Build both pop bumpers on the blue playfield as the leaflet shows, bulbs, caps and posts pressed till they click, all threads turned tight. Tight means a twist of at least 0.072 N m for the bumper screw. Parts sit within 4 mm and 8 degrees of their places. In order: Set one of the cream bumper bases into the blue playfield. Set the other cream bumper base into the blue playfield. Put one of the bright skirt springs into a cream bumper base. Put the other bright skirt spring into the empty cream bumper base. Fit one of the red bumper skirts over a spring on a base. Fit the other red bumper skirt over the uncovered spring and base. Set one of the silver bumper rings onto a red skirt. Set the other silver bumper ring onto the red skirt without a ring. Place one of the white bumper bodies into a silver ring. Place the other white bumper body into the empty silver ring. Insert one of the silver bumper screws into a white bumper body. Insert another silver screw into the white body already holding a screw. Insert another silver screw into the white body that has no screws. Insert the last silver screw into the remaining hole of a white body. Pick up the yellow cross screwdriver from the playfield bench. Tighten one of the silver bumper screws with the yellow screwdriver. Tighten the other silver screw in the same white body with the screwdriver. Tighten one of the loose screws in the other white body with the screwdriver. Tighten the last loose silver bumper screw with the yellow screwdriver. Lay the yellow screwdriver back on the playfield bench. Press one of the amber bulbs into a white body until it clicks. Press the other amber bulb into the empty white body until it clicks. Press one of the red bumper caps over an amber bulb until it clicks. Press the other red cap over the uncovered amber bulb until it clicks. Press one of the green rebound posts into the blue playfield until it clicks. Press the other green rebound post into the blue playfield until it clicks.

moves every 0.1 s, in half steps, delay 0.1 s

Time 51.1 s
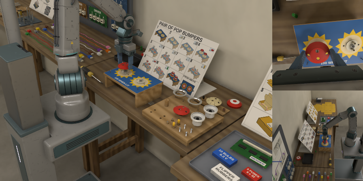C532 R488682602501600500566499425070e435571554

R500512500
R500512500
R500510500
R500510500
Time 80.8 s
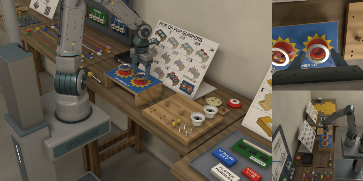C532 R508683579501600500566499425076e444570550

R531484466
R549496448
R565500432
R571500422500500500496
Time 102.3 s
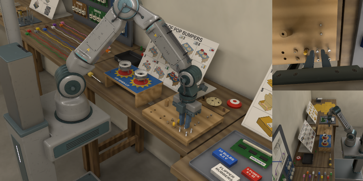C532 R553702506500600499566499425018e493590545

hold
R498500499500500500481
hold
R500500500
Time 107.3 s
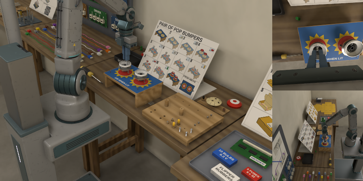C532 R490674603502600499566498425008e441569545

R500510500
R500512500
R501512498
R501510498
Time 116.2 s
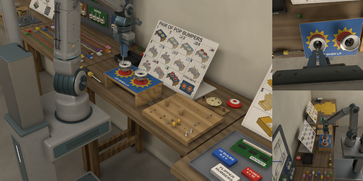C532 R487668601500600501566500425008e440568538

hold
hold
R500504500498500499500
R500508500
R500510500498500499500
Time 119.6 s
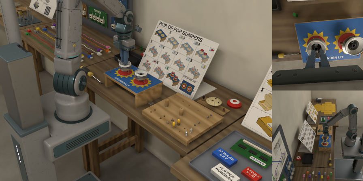C532 R488676599502600499566498425013e441568542

R553500424500500500506
R559500414
R562500411
R562500414500500500500
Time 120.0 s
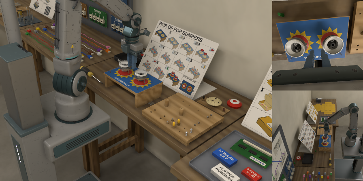C532 R499675584502600499566498425019e442568537

R562500414
R561500413499500502500
R561500413
R562500414500500500500
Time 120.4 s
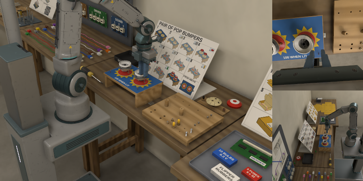C532 R513675564501600499566499425019e444568536

R562500414e530506523
R563500412
R564498415
R563500412
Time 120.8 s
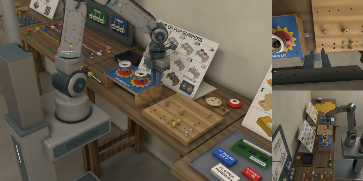C532 R526675545501600499566499425019e451569540

R563500412500502500500
R562500414
R562500414
R562504414
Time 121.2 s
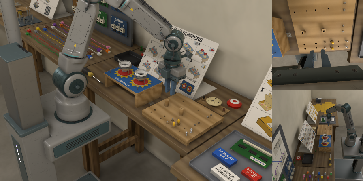C532 R540675526500600499565499424019e465573543

R562510414
R556528421
R548548433
R536564452
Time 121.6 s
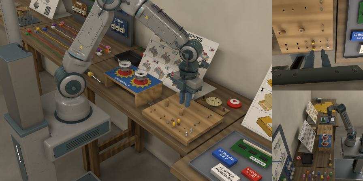C532 R552677509500600499566499424019e481580541

R523576470e555540494
R511570483e543532499
R505554494
R501532498
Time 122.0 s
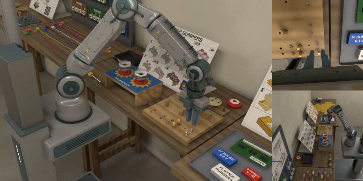C532 R559694499500600499566499424019e494589539

R500514500
hold
hold
R500508500
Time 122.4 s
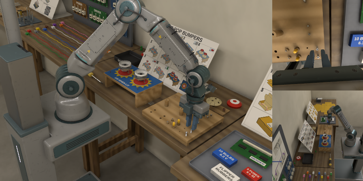C532 R559698499500600499566499424019e496591539

R499516502
R500520500
R500516500
R500510500
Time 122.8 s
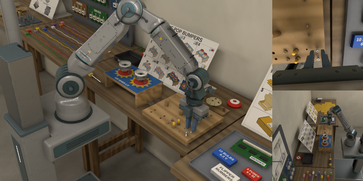C532 R559701499500600499566499424019e497592539

hold
R500500500501500498500
R500500500501500498481
hold
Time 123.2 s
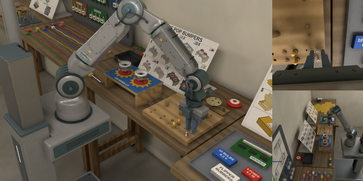C532 R559702499501600499566499425016e498592539

hold
hold
R500496500
R500484500
R500466500
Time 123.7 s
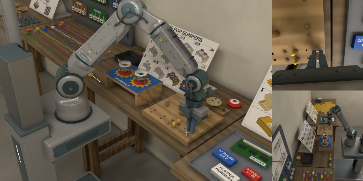C532 R559702499501600499566499425008e497592538

R499440502
R496418505
R493406512
R485404521e448466511
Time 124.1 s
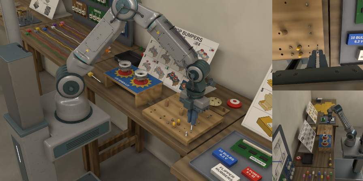C532 R559690500501600499566499425008e491587539

R478410536
R467420551
R457438566
R451458577
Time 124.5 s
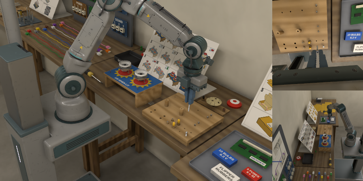C532 R555672506501600499566499424008e478579541

R448476584500500503500
R446488585
R445496587
R446500588
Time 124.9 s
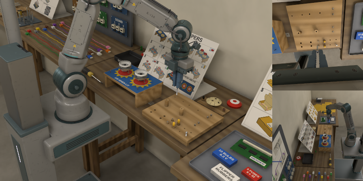C532 R543664525501600499565499424008e462572541

R446500588
R445500587
R445500587
R446500585
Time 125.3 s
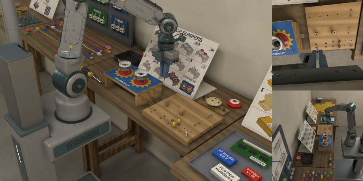C532 R531663545501600499565499424008e450569537

R448500587
R448500587
R446500585
R449500582
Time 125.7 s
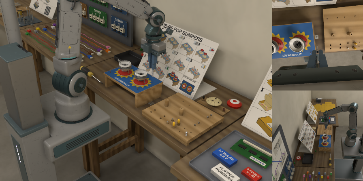C532 R519663564501600500565499424008e444568534

R459504567
R470510548
R484520526
R494526510
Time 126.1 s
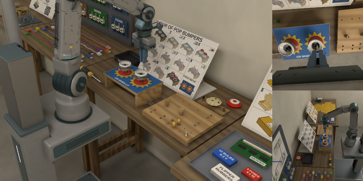C532 R510664579501600500565499424008e442568535

R500518503
R501506498
hold
hold
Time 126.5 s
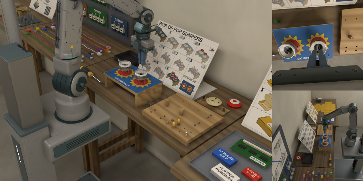C532 R509668580501600500565500424008e443568537

hold
R500504500
R503510500498500499500
R503512500
R501512498498500499500
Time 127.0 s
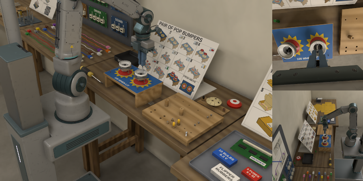C532 R509669580501600500565499424008e444568538

R501512498
R502510501
R502510501
R500510500
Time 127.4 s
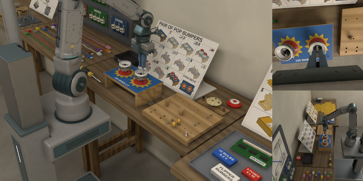C532 R510672580501600499565498424008e444568539

R498512499
R500512500
R500512500
R500510500
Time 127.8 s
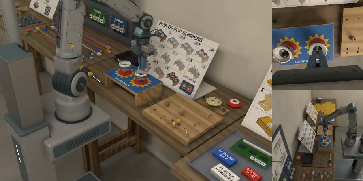C532 R510674580502600499565498424008e445568540

R500510500
R500512500
R500512500
R500510500
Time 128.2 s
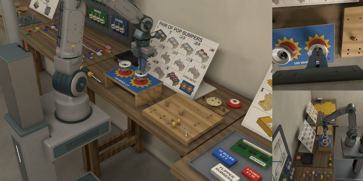C532 R510677580501600499565498424008e446569542

R500510500
R501512498
R501510498
R500504500
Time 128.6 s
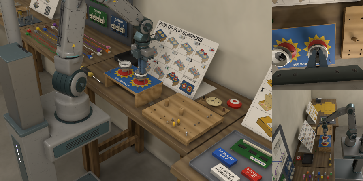C532 R510679580502600499565498424008e447569543

hold
hold
hold
R500500500500500500510
R500500500500500500505
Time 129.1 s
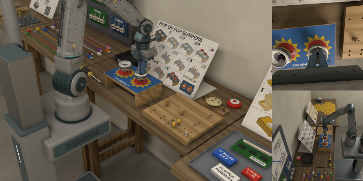C532 R510680580501600499565498424008e447569544

hold
hold
R501494498
R501478498
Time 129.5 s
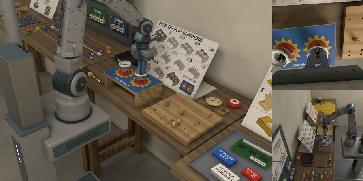C532 R510680580501600499565498424013e447569544

R506472487
R516482469
R529494446
R541498427
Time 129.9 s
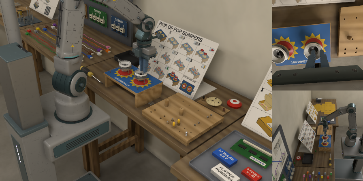C532 R512675575502600499565498424013e446568541

R547500414500500500506
R549500411
R549500411
R549500411500500500500e527506512
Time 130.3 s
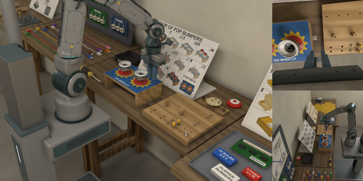C532 R522675556501600499565499424019e449569539

R550500409
R551500412
R550500409
R550500409500500500500
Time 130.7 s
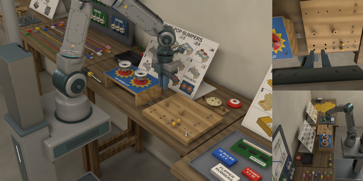C532 R532675539501600499566499424019e456570541

R550498409
R549500411
R549504411
R549514411
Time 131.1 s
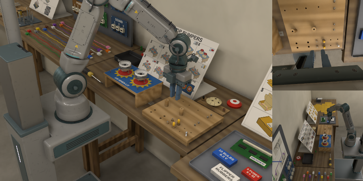C532 R544675516501600499566499425019e468574542

R546528418
R538546433
R528562451
R518572466
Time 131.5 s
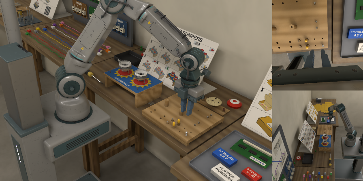C532 R553683500500600499566499425019e483581538

R510570482e545532496
R504556493
R501534498
R500514500
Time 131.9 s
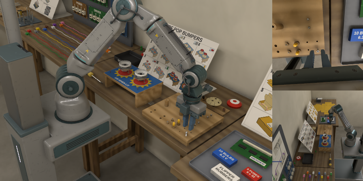C532 R555697496500600499566499425019e493588537

hold
hold
hold
R500508500
R500516500
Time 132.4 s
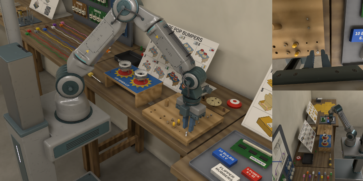C532 R555698496501600499566499425019e494589537

R500520500
R500518500
R500510500
hold
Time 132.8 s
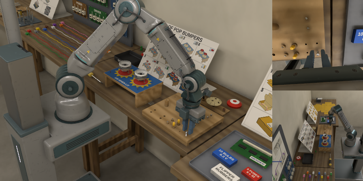C532 R555702496501600499566499425019e496590536

R500500500
R500500500500500500481
hold
hold
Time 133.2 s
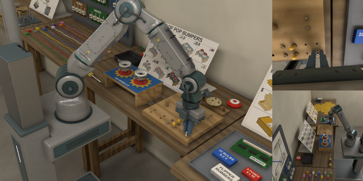C532 R555702496501600499566499425010e496590536

hold
R500492500
R500476500
R500452500
R499428502
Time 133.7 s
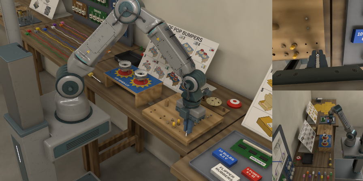C532 R555700496501600499566499425008e495589536

R495412506
R489404517
R480406530e442464513
R473414545e435464516
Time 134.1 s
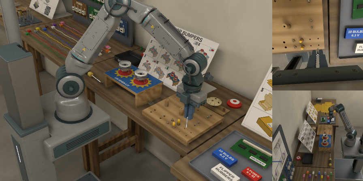C532 R554682498501600499565499424008e485582537

R465430560e427466512
R455448572
R450466581
R449482585
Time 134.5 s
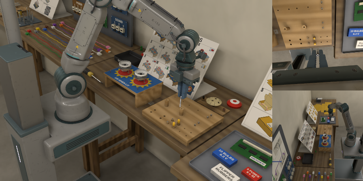C532 R547666510501600499566498424008e469574540

R449494588
R446500588
R446500588
R446500588
